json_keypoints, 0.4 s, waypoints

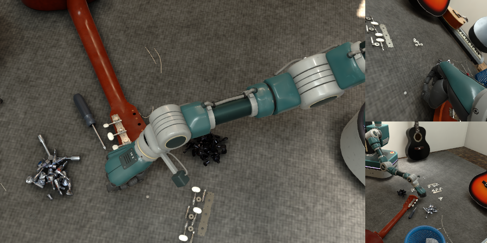R 659 -389 26, 0 0 -100, 97 -23 0, 0, tips 18 37 107, 19 52 107, 7 45 65, -10 42 57, -22 41 52. Camera 823 -87 1004, -34 -33 -88, -80 60 8
{"arm": {"points": [658.8, -389.1, 145.8, 649.1, -386.3, 25.8, 668.6, -390.8, 25.8], "thumb": [17.8, 37.1, 106.5], "index": [19.1, 52.3, 107.1], "middle": [6.5, 44.5, 64.6], "ring": [-10.4, 42.0, 57.4], "little": [-21.8, 41.3, 52.2]}}

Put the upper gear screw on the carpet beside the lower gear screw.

{"arm": {"points": [658.5, -388.7, 127.2, 649.0, -385.9, 7.2, 668.5, -390.4, 7.2], "thumb": [18.4, 42.2, 103.7], "index": [19.2, 50.9, 106.9], "middle": [6.5, 44.6, 64.6], "ring": [-10.6, 41.8, 57.4], "little": [-21.5, 41.3, 52.2]}}
